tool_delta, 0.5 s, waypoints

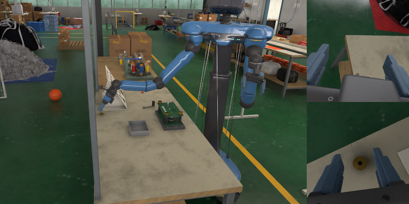R -370 761 1758, -54 84 4, 7 0 100, 50. L 541 432 1295, -27 54 -80, -96 -25 15, 94. Base. Camera 1621, 1 37 93, 100 -3 0

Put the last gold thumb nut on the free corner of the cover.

R480498533500500500494 L500500500 B500500500
